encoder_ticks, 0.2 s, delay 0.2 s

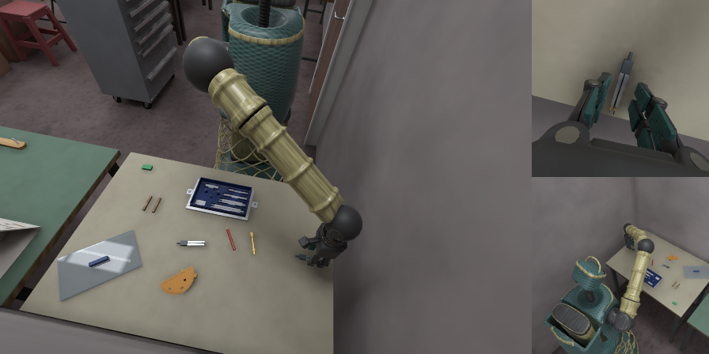R joints 119 -7 46 72 139 62 152, 810 207 45, 0 0 -100, -99 15 0, 39. Torso joints 503. Base. Camera 1061 -32 776, -60 8 -80, 0 99 10
3402,1966,2566,2862,3624,2751,3782,39,503,0,0,2048

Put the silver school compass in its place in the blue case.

3388,1963,2560,2861,3618,2739,3783,39,503,0,0,2048
